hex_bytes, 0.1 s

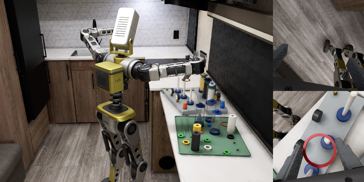R 353 655 1831, -41 87 27, 56 1 83, 60. L -136 566 2192, 0 100 0, 68 0 -74, 110. Base. Camera 862, -1 38 93, 100 1 0

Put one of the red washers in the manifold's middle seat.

82D8398247F88007CB8A3800800800800800800000800800800
